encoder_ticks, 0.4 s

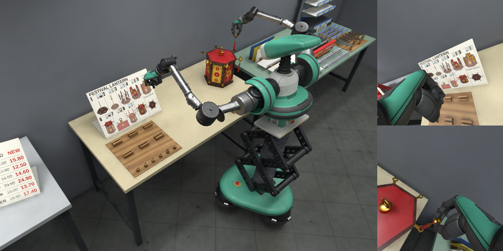R joints 128 45 -113 71 95 -61 26, 670 -289 321, 0 1 -100, 100 1 0, 10, tips 14 34 123, 23 58 124, 7 62 125, -10 43 56, -22 42 51. L joints 113 87 -80 91 73 -81 28, 495 552 329, 1 0 -100, -90 -44 -1, 0, tips 21 -44 80, 17 -46 124, 6 -44 74, -10 -40 67, -22 -39 60. Torso joints 223. Base. Camera -646 1263 1323, 55 -47 -69, -63 -77 3
3509,2560,760,2860,3128,1351,2344,10,14,34,123,23,58,124,7,62,125,-10,43,56,-22,42,51,3328,3042,1141,3085,2884,1126,2364,0,21,-44,80,17,-46,124,6,-44,74,-10,-40,67,-22,-39,60,223,0,0,2048

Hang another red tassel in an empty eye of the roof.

3504,2564,758,2868,3123,1358,2349,0,16,43,121,23,56,124,6,56,122,-10,44,55,-21,42,51,3328,3042,1141,3085,2884,1126,2364,0,22,-44,80,17,-48,124,6,-44,74,-10,-40,66,-22,-39,60,223,0,0,2048
